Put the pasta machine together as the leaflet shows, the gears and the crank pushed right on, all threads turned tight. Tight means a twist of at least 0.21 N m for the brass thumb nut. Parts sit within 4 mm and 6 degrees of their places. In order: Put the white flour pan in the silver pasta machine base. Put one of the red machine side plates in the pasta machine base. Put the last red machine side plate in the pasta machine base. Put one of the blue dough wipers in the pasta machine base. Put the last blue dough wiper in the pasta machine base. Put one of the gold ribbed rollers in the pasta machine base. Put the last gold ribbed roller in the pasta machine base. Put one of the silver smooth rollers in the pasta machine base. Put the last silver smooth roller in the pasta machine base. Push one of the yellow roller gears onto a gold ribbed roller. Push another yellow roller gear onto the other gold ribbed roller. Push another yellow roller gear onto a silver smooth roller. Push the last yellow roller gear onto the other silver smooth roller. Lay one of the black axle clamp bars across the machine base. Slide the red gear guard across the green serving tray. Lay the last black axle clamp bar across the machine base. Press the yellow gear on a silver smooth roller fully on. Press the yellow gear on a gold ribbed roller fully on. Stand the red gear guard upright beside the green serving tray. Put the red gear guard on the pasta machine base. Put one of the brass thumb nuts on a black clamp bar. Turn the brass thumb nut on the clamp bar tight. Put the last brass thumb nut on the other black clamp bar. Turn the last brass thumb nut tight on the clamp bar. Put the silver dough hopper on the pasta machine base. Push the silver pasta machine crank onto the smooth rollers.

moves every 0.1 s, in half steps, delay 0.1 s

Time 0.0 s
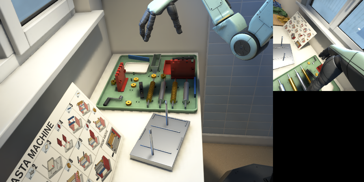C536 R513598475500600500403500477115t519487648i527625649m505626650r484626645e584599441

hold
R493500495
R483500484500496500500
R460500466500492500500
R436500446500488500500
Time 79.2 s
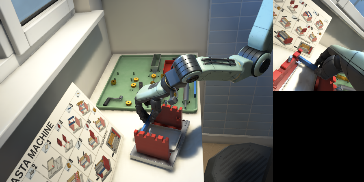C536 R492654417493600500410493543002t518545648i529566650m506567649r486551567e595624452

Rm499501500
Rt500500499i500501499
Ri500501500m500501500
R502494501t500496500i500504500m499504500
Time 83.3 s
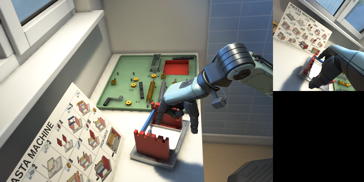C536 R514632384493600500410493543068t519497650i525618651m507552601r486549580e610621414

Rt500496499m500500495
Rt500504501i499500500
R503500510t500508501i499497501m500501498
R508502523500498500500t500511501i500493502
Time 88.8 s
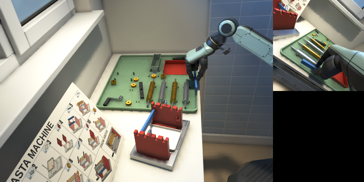C536 R549660487500600500402500518000t519545648i522567650m508553578r487550570e645630437

hold
R496494490m500500499r499502499
R488486476500502500500
R479474452501506503500
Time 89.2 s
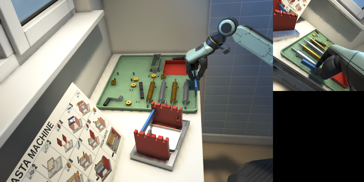C536 R548659485500600500402500518000t519545648i522567650m508554576r486551568e645630437

R471462430501508503500
R466454415499508502500
R462450409499508502500
R458448407499508502500
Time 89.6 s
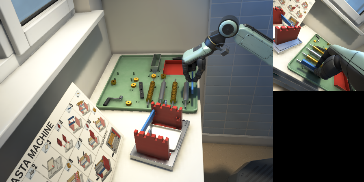C536 R541650469499600500403499524000t519545648i522567650m509554576r486552568e645630437

R458448407499510502500
R457450405499510502500
R457452400499508502500
R456462397499510502500
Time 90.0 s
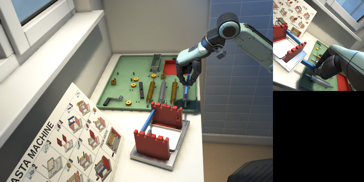C536 R532639448497600501405497532000t519545648i522567650m509554576r486552568e637630438

R455474395497510501500
R452486391497510501500
R450494389498510504500
R455500393498510504500
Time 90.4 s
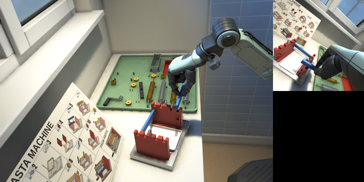C536 R522634424496600501408496539000t519545648i522567650m509554576r486552568e624628433

R458504403499510502500
R468510426499506502500
R479516452499504502500
R490516477
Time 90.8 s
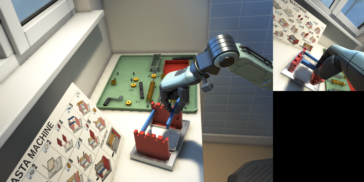C536 R513636405495600502411494545000t519545648i522567650m509554576r486552568e614624424

R499512493
R502508501
hold
R499502502
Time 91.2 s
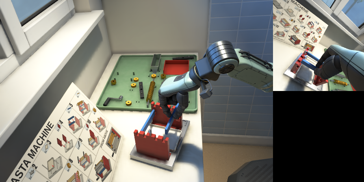C536 R513638403494600501411494546000t519545648i522567650m509554576r486552568e614624423

hold
hold
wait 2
R500504500
R500512500
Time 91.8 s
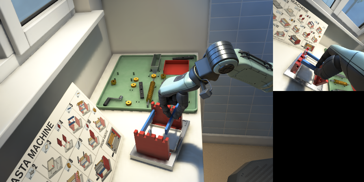C536 R513638403494600501411494546000t519545648i522567650m509554576r486552568e614624423

R500524500
R500532500500502500500
R500534500
R500534500
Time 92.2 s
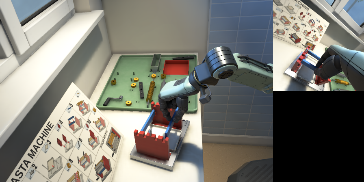C536 R513643403494600501412494546000t519545648i522567650m509554576r486552568e616625424

R500524500
R500514500501500498500
R500506500
hold
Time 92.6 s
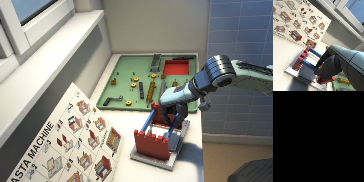C536 R512649403495600502412495546000t519545648i522567650m509554576r486552568e617625424

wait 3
R500502500
R500504500
R500508500
R500510500499500502500
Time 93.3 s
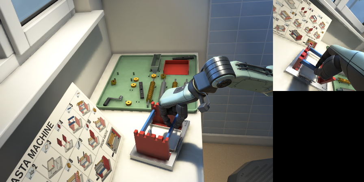C536 R512650403495600502412495546000t519545648i522567650m509554576r486552568e617625425

R502510501
R502510501
R500508500
R500504500
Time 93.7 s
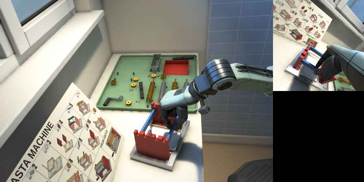C536 R513652403494600501412494547000t519545648i522567650m509554576r486552568e618626425

hold
hold
Rt501504499i501496499
Rt500501500i500499500
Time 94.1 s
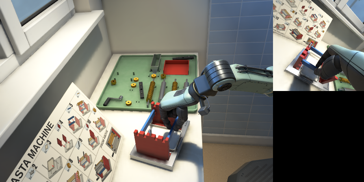C536 R513652403494600501412494546000t519545648i522567650m509554576r486552568e619626425

Rt500499500i500501500
hold
Rt500499500i500501500
Rt500499500i500501500
R500496500t500497500i499503500
R500490500
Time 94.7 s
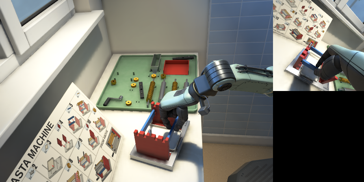C536 R513652403494600501412494546000t519543649i522569650m509554576r486552568e619626425

R500474500m500500502r500499503
R500458500m500497505r500499506
R500448500i500501500m500500506r500499506
R500448500m500500505r500499506
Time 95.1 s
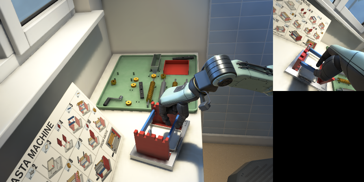C536 R512647403494600501412494546003t519540649i521572650m509553578r486551570e617625424

R500460500m500500503r501498505
R498474499m499500507r501498505
R500488500
Rm499500505
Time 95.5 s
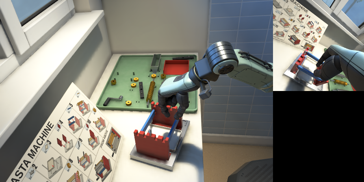C536 R512638403494600501412494546003t519540649i521573650m508552584r487549578e613624423

R500500500m500500502
hold
Rt500499500i500501500
Rt500494501i500508502m500500505
Rt500478503i499523503m499506526
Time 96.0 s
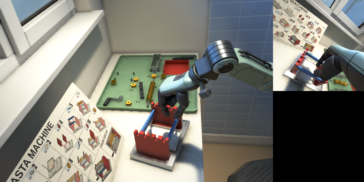C536 R512638403494600501412494546003t519540649i521573650m508552589r487549579e613624423

Rt500464502i505538501m497533551
Rt501460499i508540498m499560552
Rt501467496i508529496m499564532
Ri506515496m503541509
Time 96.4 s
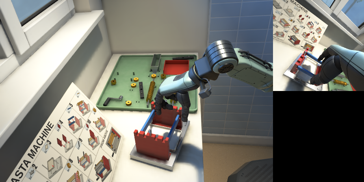C536 R512638403494600501412494546070t519507651i525610652m505581640r487549579e613624423

Rm502520501
Rm502507500
hold
Rt500504501i500503499
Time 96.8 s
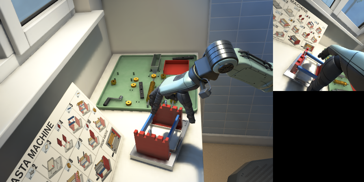C536 R512638403494600501412494546115t520488648i530620651m508625650r487549579e613624423

R498498510t500508501i500499499m500496500
R496494524499498497500t500511501i500496499m500493500
R491488553500494496500t499511500i500494499m500490500
R484482582498490495500t499511500i500495498m500489500
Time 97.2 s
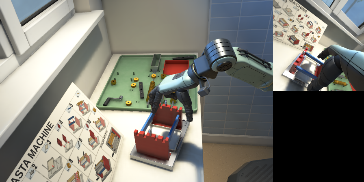C536 R512637407496600501411496545102t520497649i530615652m508620650r487549579e612624425

R479486604498490495500t499511500i500494499m500489500
R477494614498490495500t500511500i500492500m500489500
R476508618499488493500t500511500i500490500m500489500
R476524616499488493500t500510500i500489500m500489500
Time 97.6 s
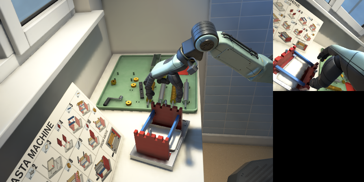C536 R508635427500600499408500539080t519509649i530608650m508608650r487549579e609623431

R477538614500488496500t500509500i501489500m500489500
R478544612500490496500t500509500i501489500m500489500
R478548612500490496500t500508500i500489500m500489500
R478548612500488496500t500509500i500489500m500489500
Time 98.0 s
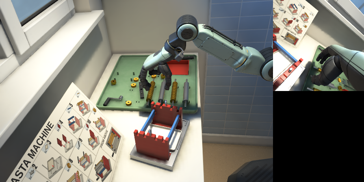C536 R503642452505600498405506530055t519521649i531594650m508594650r487549579e606622441

R479548610500490496500t500509500i500489500m500494500
R478548606500490496500t500503500i500494500m500494500
R483548588500492496500t500503500i500496500m500496500
R488546566499494497500t501502499m500497499
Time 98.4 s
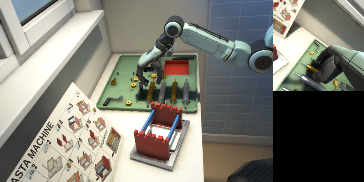C536 R498653477510599498403511521033t519530649i531582650m508584650r487549579e601619451

R495536539501496498500t501500500
R498524514t500501500
R499512502
R501506498
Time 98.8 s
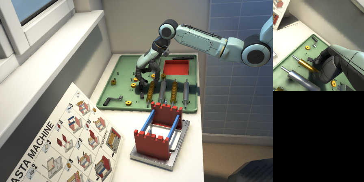C536 R496661487513599497402513518030t520531649i531580650m508581649r487549579e598616456

hold
hold
hold
R502504505501500507500
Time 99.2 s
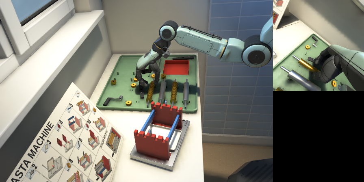C536 R496661487512599498402512518029t519532649i531580650m508581649r487549579e598617456

R505508509504500512500
R508520512505500515500
R506532511504502517500
R503540508
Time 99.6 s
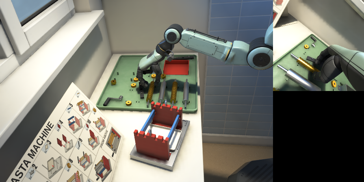C536 R497665489503600500402503518029t519532649i531580650m508581649r487549579e603619455

R501538503500500504500t500502500i500497500m500499501
R500526500t500505500i500494500m500496501
R500514500t500505500i500494500
R500504500t500505500i500499500m500494500
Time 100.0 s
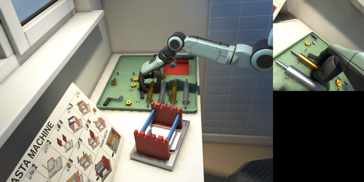C536 R497672489499600500402499519024t520535649i531577650m508579650r487549579e607621454

Rt500499500m500494500
Rt500501499i499497499m500499499
Rt501510497i499492498m500496497r500500499
Rt502520494i498489497m500493496r500500496
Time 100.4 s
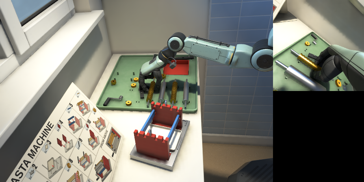C536 R497672489499600501402499519022t520534649i531576650m508576650r487549579e607621454

Rt502526492i498487496m500489496
R500494500r500500496
R500486500r500500497
R500468500m499489495r500500497
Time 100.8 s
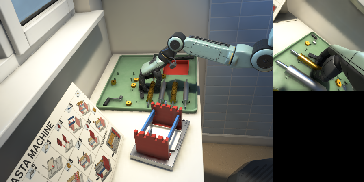C536 R497672489500600500402500519019t519537648i531575650m509575650r487549575e607621454

R500452500r500500497
R500452500i498487496r500501497
R500462500
R500478500m499490496r500501497
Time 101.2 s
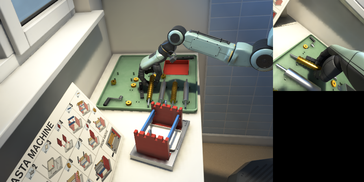C536 R497663489499600501402499519019t519537649i530575650m508575649r487549571e606621454

hold
R500496500
Rr499502499
R499494497
R497490486498502499500
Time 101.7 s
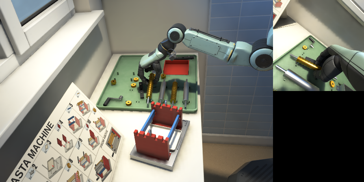C536 R497662489500600501402499519019t519537649i530575650m508575649r487550568e606620454

R493482469496502500500
R487470443493504501500
R482458417490508503500
R480450397490510504500
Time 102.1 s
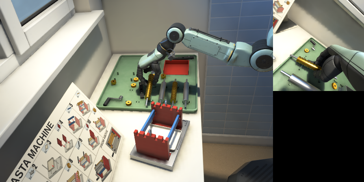C536 R495659482499600498402500521019t519537649i530575650m508575649r486552568e605621452

R483446389488510504500
R488442387488510504500
R490442388488512504500
R497448386486512503500
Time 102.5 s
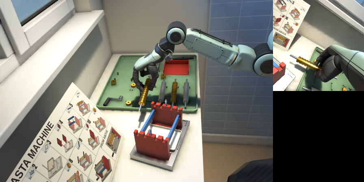C536 R491648458496599490404499529019t519537649i530575650m508575649r486552568e604621445

R501456386486510503500
R508472386488510504500
R510488392488510504500
R512504414488508504500
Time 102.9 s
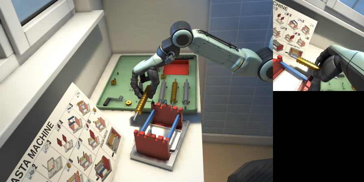C536 R491639432492598482407499537019t519537649i530575650m508575649r486552568e603621436

R510514444490504503500
R506516474496502500500
R500510494
R500504500
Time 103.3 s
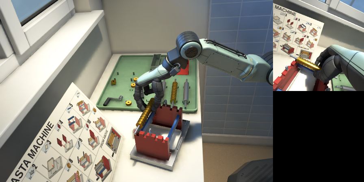C536 R493642418490597477409500542019t519537649i530575650m508575649r486552568e606622432

hold
R502496501
hold
hold
R502496501499500502500t503524492i499486495m500491497
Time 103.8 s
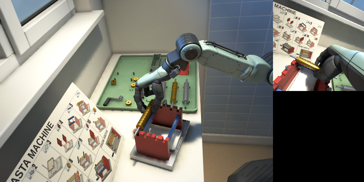C536 R493643418490597477409500542019t519537649i530575650m508575649r486552568e607622432

hold
R500496500
hold
hold
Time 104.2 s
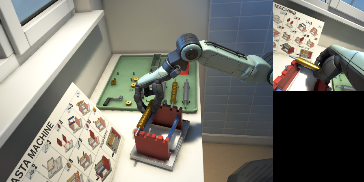C536 R493643418489597477409500542019t519537649i531574650m508575650r486552568e607623432

hold
R502498501497502501500
R502500501495504502500
R502504501497504501500
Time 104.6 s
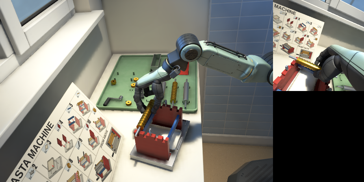C536 R493643418489596476409500542019t519537649i531574650m508575650r486552568e608623432

R502506501
R502506501
R502506501
R502506501
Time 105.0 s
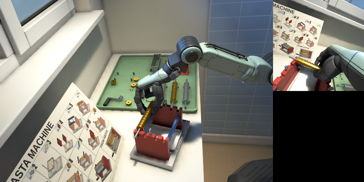C536 R493645418488596476410500544019t519537648i531574650m508575650r486552568e608623432

R502506501
R500506500
R500506500t504524492
R500506500
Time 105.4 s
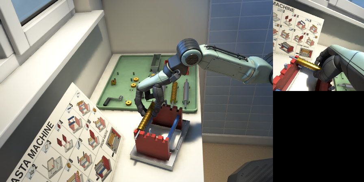C536 R493647418488596476410500544019t519537649i531574650m508575650r486552568e609623433

R502506501
hold
hold
R500500500t503518494i498490497m499493497
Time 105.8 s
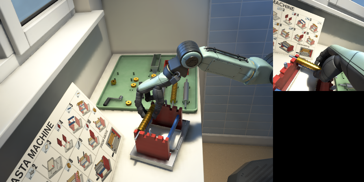C536 R493649418488596476410500544019t519537649i531574650m508575650r486552568e610623433

Rt501506498i499497499m500497499
Rt500499500i500501500m500501500
hold
Ri500501500m500501500
Rt501500500i500501500m500501500
R502494501t500498500i500503500m500503500
R503486503t500496500i500504500m500504500
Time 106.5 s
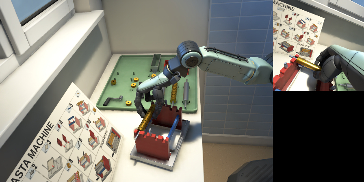C536 R493649418488596476410500544023t519534649i531576650m508577650r486552568e609623433

R503470508
R504460510t500499500m500501500r500498504
R504464510r500499506
R505474509r500499506
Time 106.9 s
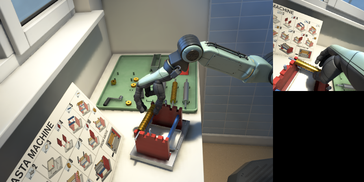C536 R494643419488596476410500544030t519531649i531580650m508581650r486551569e608623433

R503486503i499500500r501499506
Rr501498505
R500500500r500498505
Rr500499503
